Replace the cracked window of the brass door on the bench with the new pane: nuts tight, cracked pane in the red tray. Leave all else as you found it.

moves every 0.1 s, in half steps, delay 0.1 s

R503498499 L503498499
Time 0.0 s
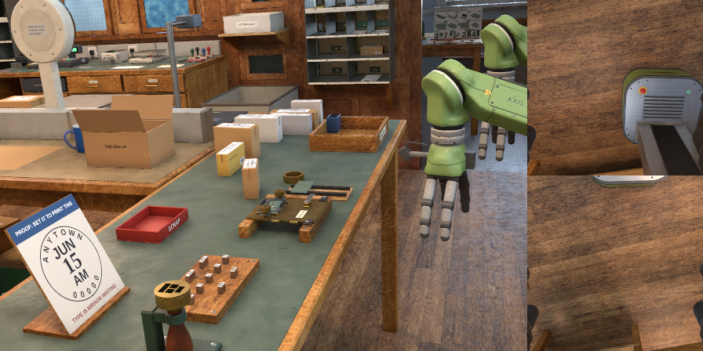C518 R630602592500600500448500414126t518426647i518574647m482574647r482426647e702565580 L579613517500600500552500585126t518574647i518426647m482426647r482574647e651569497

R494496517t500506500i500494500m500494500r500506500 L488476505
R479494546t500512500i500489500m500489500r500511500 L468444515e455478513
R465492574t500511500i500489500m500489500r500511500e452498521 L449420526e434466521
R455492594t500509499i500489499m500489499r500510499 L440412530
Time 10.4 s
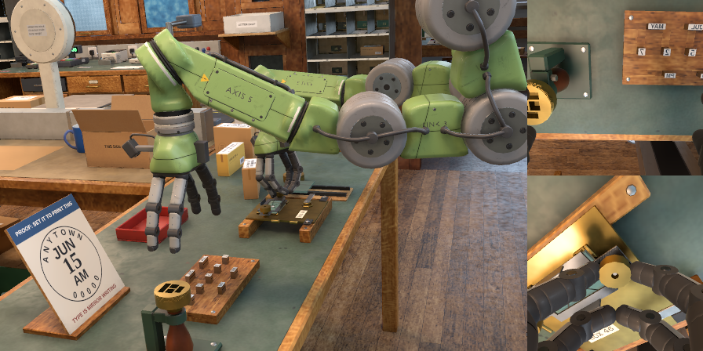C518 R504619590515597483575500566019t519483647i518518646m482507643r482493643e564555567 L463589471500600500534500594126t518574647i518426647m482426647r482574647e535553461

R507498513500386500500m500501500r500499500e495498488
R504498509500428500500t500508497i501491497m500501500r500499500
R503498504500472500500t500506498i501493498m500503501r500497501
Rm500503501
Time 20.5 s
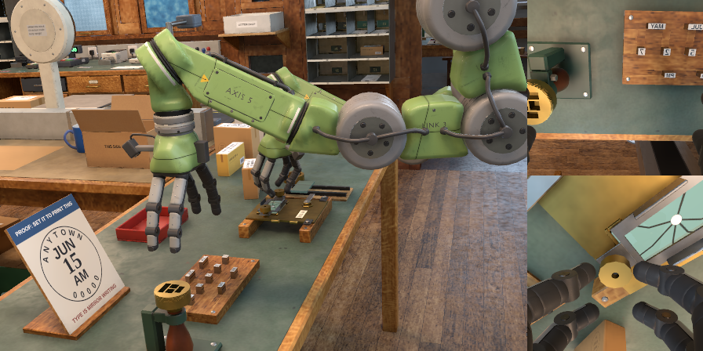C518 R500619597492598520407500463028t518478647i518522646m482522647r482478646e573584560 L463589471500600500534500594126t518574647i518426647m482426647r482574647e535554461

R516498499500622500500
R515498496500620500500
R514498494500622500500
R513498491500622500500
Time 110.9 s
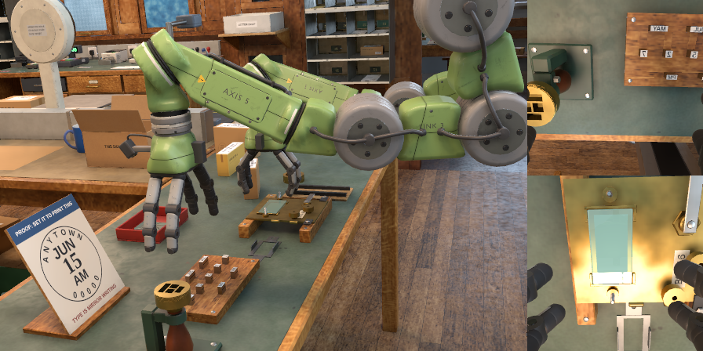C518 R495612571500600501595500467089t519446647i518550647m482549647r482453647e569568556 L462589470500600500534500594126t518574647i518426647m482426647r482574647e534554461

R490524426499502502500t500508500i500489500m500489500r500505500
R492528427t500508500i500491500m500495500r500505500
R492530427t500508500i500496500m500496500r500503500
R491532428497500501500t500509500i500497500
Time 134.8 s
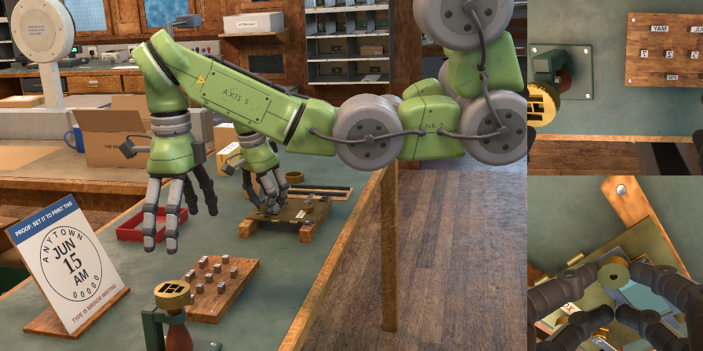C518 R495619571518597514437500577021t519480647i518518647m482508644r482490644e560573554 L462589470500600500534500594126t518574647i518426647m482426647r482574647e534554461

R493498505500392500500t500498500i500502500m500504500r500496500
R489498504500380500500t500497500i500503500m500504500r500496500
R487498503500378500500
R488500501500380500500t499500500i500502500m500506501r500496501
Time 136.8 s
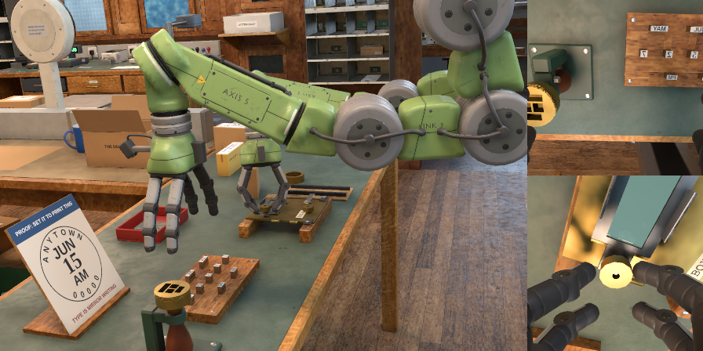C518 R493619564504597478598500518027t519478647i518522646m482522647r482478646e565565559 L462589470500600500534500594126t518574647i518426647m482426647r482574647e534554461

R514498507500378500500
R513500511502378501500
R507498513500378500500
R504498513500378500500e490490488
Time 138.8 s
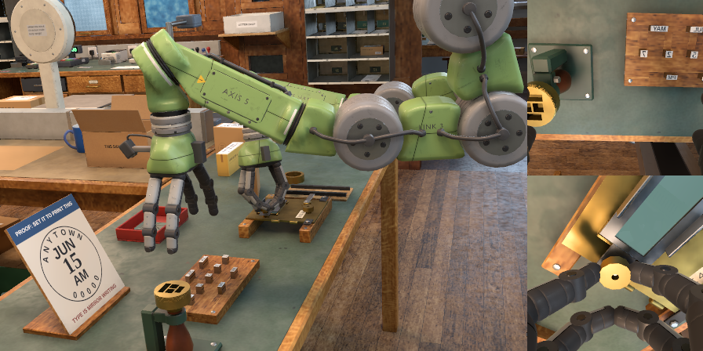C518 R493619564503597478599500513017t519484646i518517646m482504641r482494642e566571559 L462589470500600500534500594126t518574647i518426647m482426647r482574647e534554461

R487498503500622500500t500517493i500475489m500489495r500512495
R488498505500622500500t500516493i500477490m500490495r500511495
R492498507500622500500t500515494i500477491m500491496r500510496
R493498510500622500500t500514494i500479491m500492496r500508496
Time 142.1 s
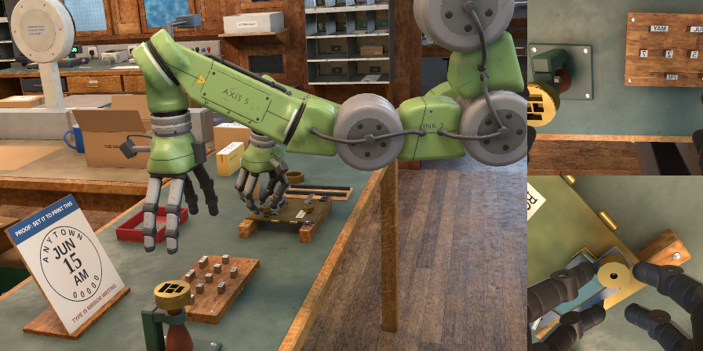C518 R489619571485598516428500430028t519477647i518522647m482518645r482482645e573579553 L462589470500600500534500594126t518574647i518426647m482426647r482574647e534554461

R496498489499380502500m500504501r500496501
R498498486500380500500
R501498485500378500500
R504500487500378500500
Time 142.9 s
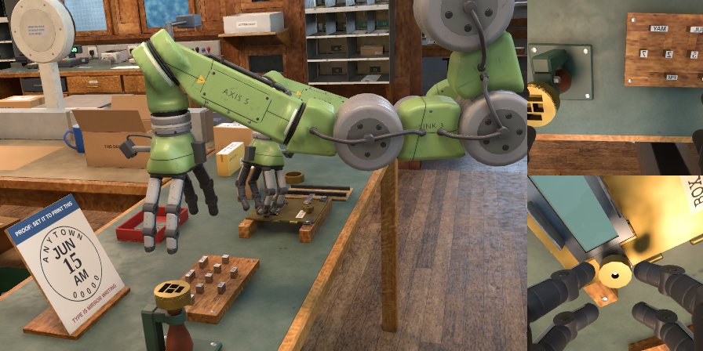C518 R490619565488597481583500444029t519478647i518522647m482521646r482478646e571573557 L462589470500600500534500594126t518574647i518426647m482426647r482574647e534554461

R515498496500378500500
R516500499500378500500
R515498501499378502500
R516498504499378502500
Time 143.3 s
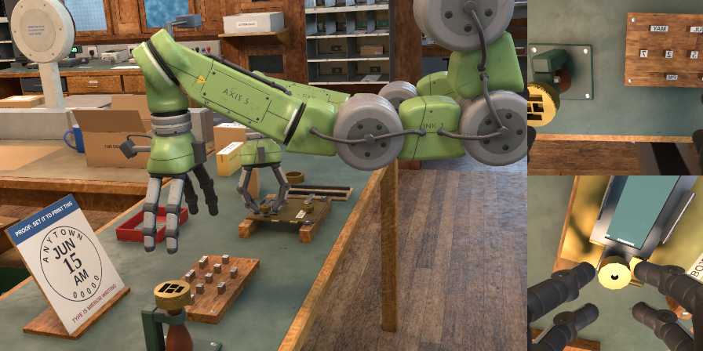C518 R493619564504597478598500518029t519478647i518522647m482521646r482478646e566567559 L462589470500600500534500594126t518574647i518426647m482426647r482574647e534554461

R514498507502378501500
R513498509502376501500
R510498512500376500500
R507500513500378500500
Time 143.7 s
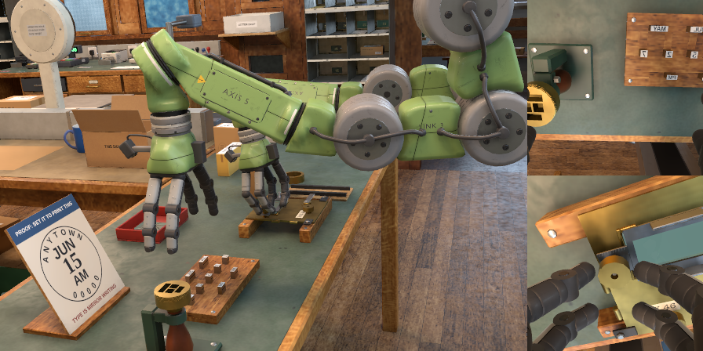C518 R496619566519598489548500588029t519478647i518522647m482521646r482478646e560558558 L462589470500600500534500594126t518574647i518426647m482426647r482574647e534554461

R503498513500386500500e495490488
R503498508500428500500
R503498504500472500500
hold
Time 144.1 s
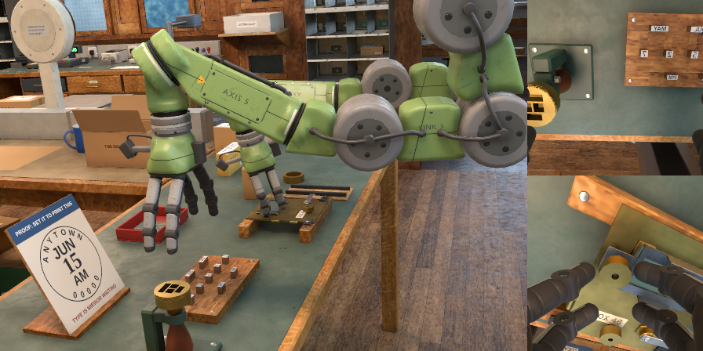C518 R496619569522597503485500599029t519478647i518522647m482521646r482478646e559554556 L462589470500600500534500594126t518574647i518426647m482426647r482574647e534554461

hold
R502500501500504500500t500503500i500497500m500498500r500502500
R503502499500516500500t500505500i500495500m500496500r500504500
R503500495500556500500t500505500i500495500m500496500
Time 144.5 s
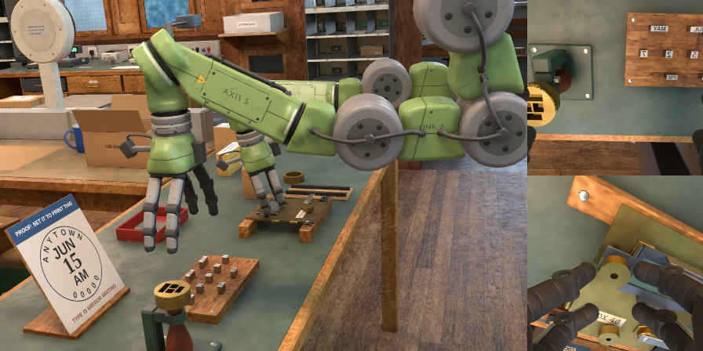C518 R496619569522597503489500599024t519480647i518520647m482520646r482480646e559555556 L462589470500600500534500594126t518574647i518426647m482426647r482574647e534554461

R503500490500596500500t500504500i500495500m500496500r500504500
R499498488499616502500t500504499i500495499m500495499r500505499
R496500489499620502500t500513495i500483493m500484494r500516494
R494500490500622500500t500520490i500472486m500475487r500525487
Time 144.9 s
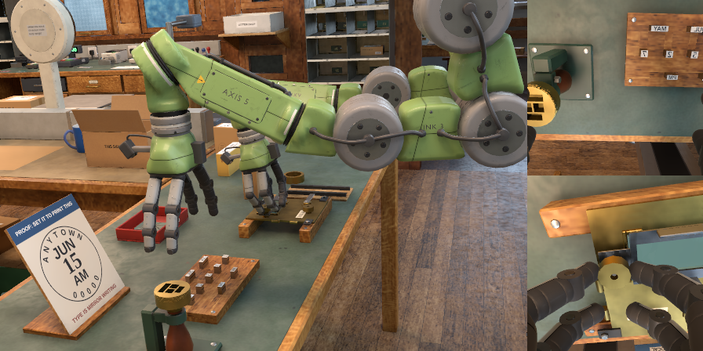C518 R496619566517598486561500579019t519482647i518517647m482513645r482487645e561561558 L462589470500600500534500594126t518574647i518426647m482426647r482574647e534554461

R491500491500622500500i500473487m500479489r500521489
R489498495500622500500t500519492i500475488m500487494r500513494
R489498499500622500500t500517494i500476490m500489496r500511496
R488498501500624500500
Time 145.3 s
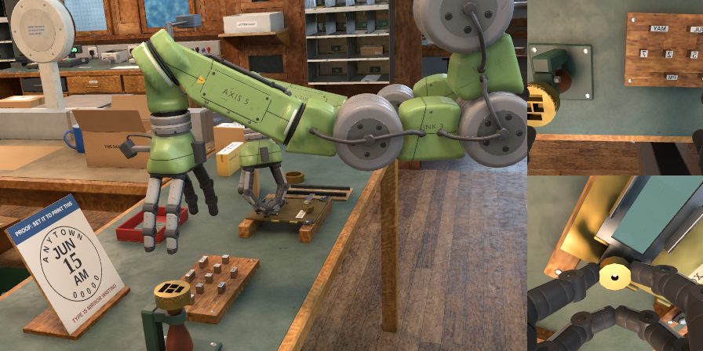C518 R493619564501598478600500503017t519483646i518517646m482505642r482494642e566571559 L462589470500600500534500594126t518574647i518426647m482426647r482574647e534554461

R489498504500624500500t500516494i500477491m500490496r500510496
R490498506500624500500t500514495i500480492m500493497r500507497
R491498509500622500500t500511496i500484494m500497499r500503499
R492500512500622500500t500508497i500488496m500501500r500499500
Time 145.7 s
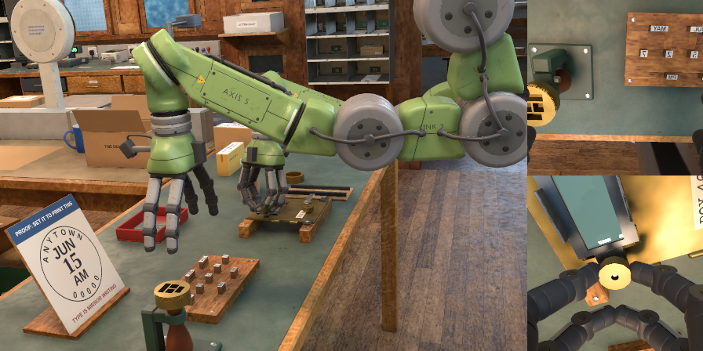C518 R490619566483598486565500424018t518483647i518517647m482506643r482494643e572580557 L462589470500600500534500594126t518574647i518426647m482426647r482574647e534554461

R496500513500622500500t500506498i500491497m500503501r500497501
R497498514500622500500t500505499i500492498m500504502r500495502
R502498514500622500500t500504499i500493498m500504502
R504500515500622500500r500496501
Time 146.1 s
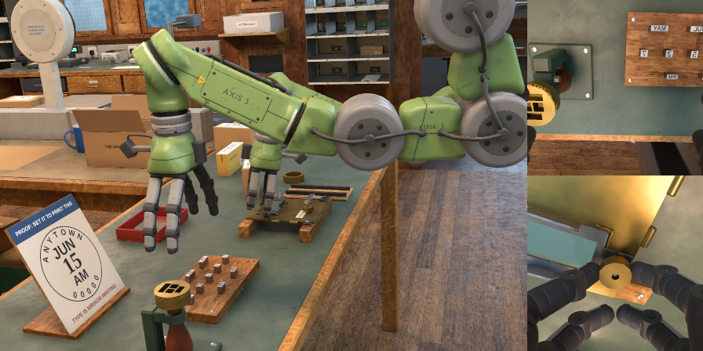C518 R489619569478598504482500402019t518483647i518518647m482510645r482489644e574584554 L462589470500600500534500594126t518574647i518426647m482426647r482574647e534554461

R506500514500624500500t500503499i500494498m500503501r500497501
R510500512500622500500m500503501r500497501
R513500511500622500500i500495499
R514500507500622500500m500502500
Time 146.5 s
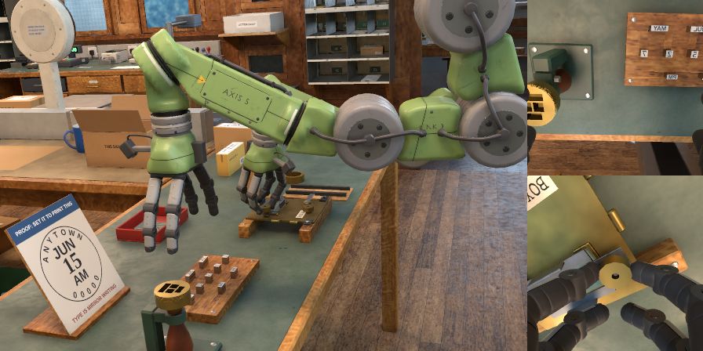C518 R491619572489598519412500452020t518482647i518518647m482513646r482486645e570584553 L462589470500600500534500594126t518574647i518426647m482426647r482574647e534554461

R515500505500622500500t500504498i499494498m500500499r500500499
R515500501500622500500i499493497m500499499r500501499
R514500498501622498500t500506498i499491497m500497499r500503499
R515498496501622498500t500510497i499487496m500493498r500507498
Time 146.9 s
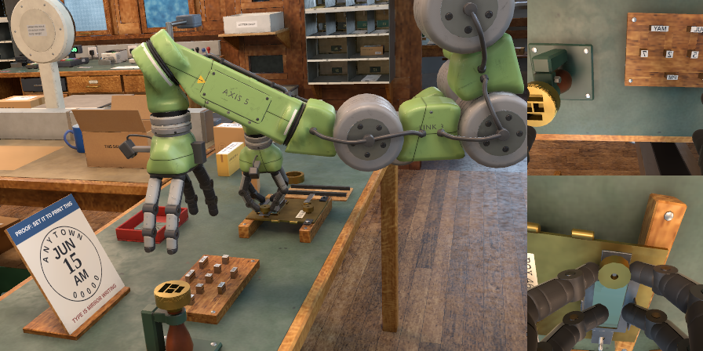C518 R494619572508598520407500538020t518482647i518517646m482512645r482487645e562581553 L462589470500600500534500594126t518574647i518426647m482426647r482574647e534554461

R514498494500614500500t500514495i499482493m500487495r500513495
R511498496500574500500t500516494i499481493m500488495r500512495
Rt500513495i499484494m500495497r500506498e496480504 Le497502501
Rt500510496i499488495m500499499r500501499
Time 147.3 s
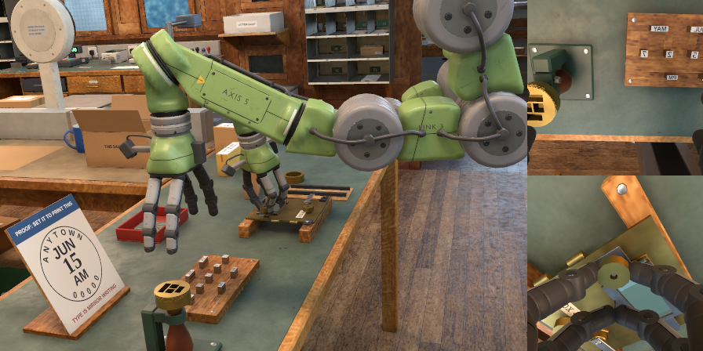C518 R496619571518597513441500581018t518482647i518516646m482506643r482494643e560574554 L462589470500600500534500594126t518574647i518426647m482426647r482574647e534554461

Rt500508497i499491497m500502501r500498501
Rt500505498i499494498m500502501
R502498501499496502500t500502499i500498499m500499500r500500501
R501500503499486502500t500499500i500499500m500499499r500501499
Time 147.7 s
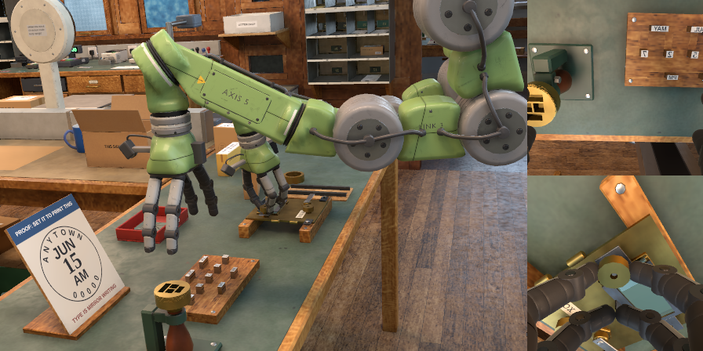C518 R496619571518597513440500580020t519481647i518517647m482508644r482492644e560573554 L462589470500600500534500594126t518574647i518426647m482426647r482574647e534554461

R499500506500446500500i500501500m500500499r500500499
R494498508500404500500t500499500i500502500m500502500r500499500
R490498506500384500500t500498500i500503500m500503500r500497500
R489498504500380500500t500496500i500505500m500507501r500493501
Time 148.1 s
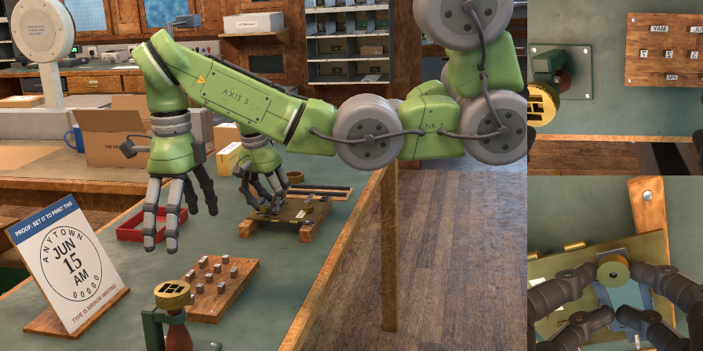C518 R494619573508598521406500534024t519479647i518519647m482508643r482491643e564576553 L462589470500600500534500594126t518574647i518426647m482426647r482574647e534554461

R488500501500380500500t500497499m500510502r500490502
R487500498499380502500t500499500i500502500m500510503r500491503
R489498495499378502500t500501500m500508503r500493503
R491498491500380500500i500499500
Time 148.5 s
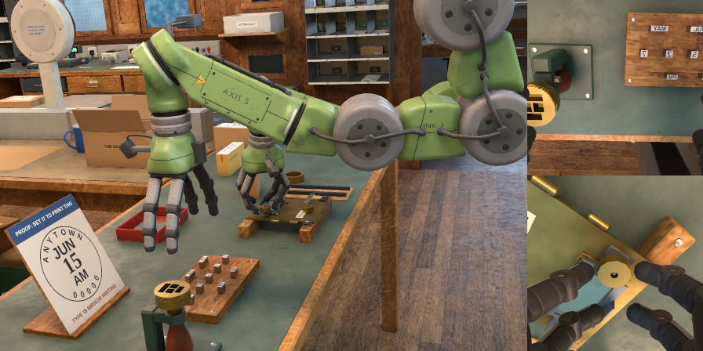C518 R490619572488598519414500449030t519477647i518523647m482519646r482481646e572579553 L462589470500600500534500594126t518574647i518426647m482426647r482574647e534554461

R494500490500380500500r500497501
R495500488500380500500r500498500
R497500487500378500500m500501500
R500498487499378502500
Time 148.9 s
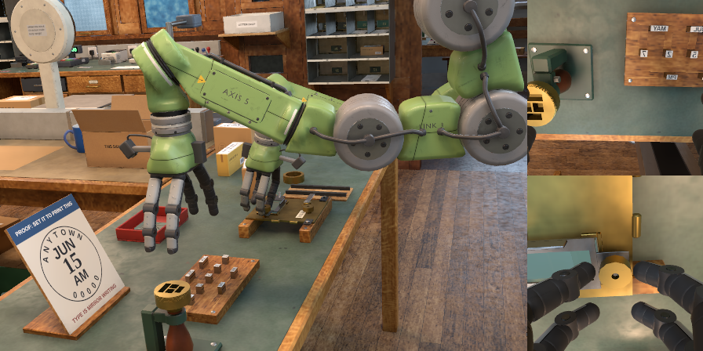C518 R488619569478598503485500401028t519478647i518522647m482521647r482478647e575579554 L462589470500600500534500594126t518574647i518426647m482426647r482574647e534554461

R504498487499380502500
R509498487500380500500
R511500487500380500500
R512500490500378500500
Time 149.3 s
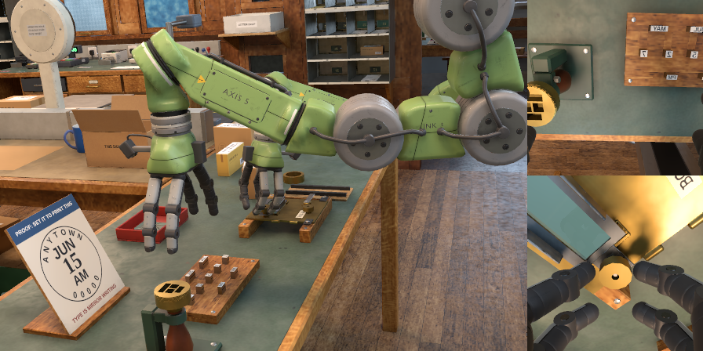C518 R490619566484597485567499426028t519478647i518522647m482522647r482478647e573575557 L462589470500600500534500594126t518574647i518426647m482426647r482574647e534554461

R513498493500378500500
R515496496499378502500
R516498499499378502500
R517498502500378500500
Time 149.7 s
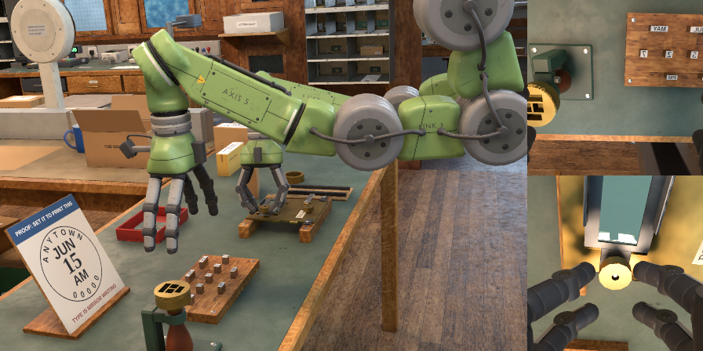C518 R492619565499597477600500493028t519478647i518522647m482522647r482478647e568569558 L462589470500600500534500594126t518574647i518426647m482426647r482574647e534554461

R516498504500378500500
R515498505499378502500
R512500508499378502500
R508498511500388500500
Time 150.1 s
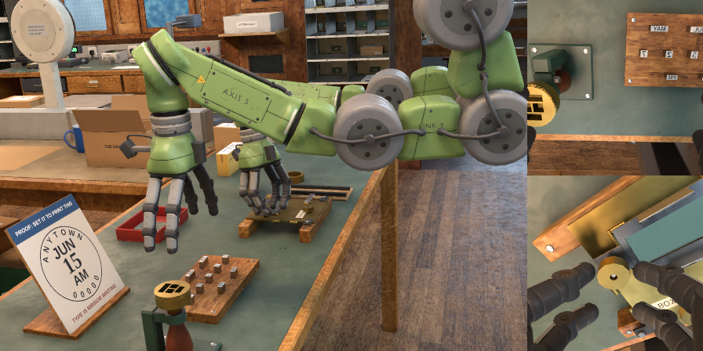C518 R496619566518597486560501580028t519478647i518522647m482522647r482478647e560558558 L462589470500600500534500594126t518574647i518426647m482426647r482574647e534554461

R507498508500428500500
R505498503500472500500
hold
hold
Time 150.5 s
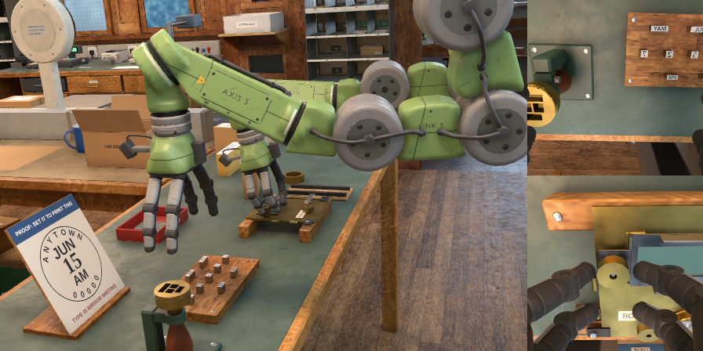C518 R496619567522597493531500595028t519478647i518522647m482522647r482478647e559555557 L462589470500600500534500594126t518574647i518426647m482426647r482574647e534554461

R501498498501504503500t500504500i500497500m500497500r500503500
R499498497501514503500t500506500i500495500m500495500r500505500
R499498493501554503500t500506500i500495500m500495500r500505500
R496500489500596500500t500504498i500495498m500495498r500505498
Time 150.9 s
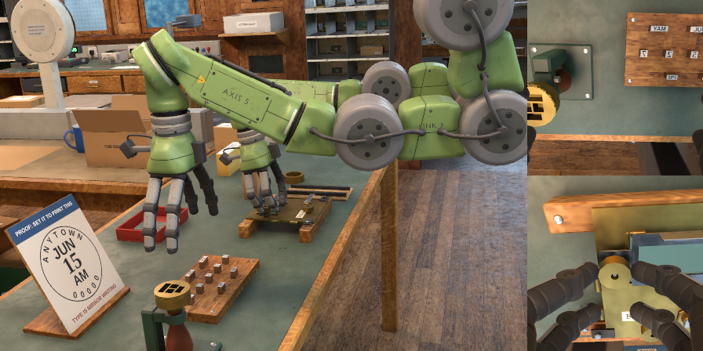C518 R496619566519598490547500588022t519482647i518520647m482518647r482482647e560557558 L462589470500600500534500594126t518574647i518426647m482426647r482574647e534554461

R494500490498618499500t500512495i500482493m500484494r500515494e518536509
R492500494499622502500t500518491i500473487m500476488r500524488e524538505
R489498495499622502500t500516493m500481491r500519491
R488496496500620500500t500517493i500475489r500512495
